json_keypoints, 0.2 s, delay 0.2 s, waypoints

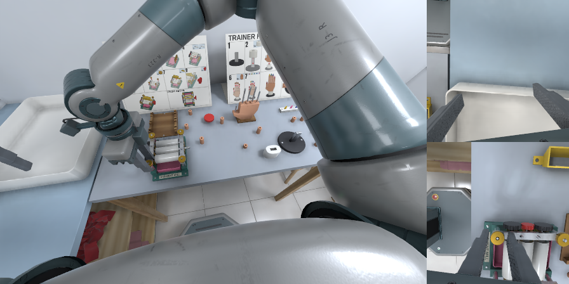R 372 157 83, 1 0 -100, 99 -12 1, 33. L 373 525 147, 0 -1 -100, -20 98 -1, 128. Camera 125 -10 500, 56 -11 -82, -19 -98 0
{"right": {"points": [370.9, 157.2, 203.1, 345.0, 160.2, 83.0, 398.0, 153.6, 83.3]}, "left": {"points": [372.7, 526.4, 266.6, 357.8, 597.6, 146.0, 388.0, 453.2, 147.2]}}

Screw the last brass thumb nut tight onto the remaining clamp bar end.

{"right": {"points": [371.3, 156.5, 202.5, 357.8, 133.9, 82.4, 385.4, 179.6, 82.6]}, "left": {"points": [372.9, 527.4, 266.3, 358.1, 598.7, 145.7, 387.0, 454.1, 146.9]}}
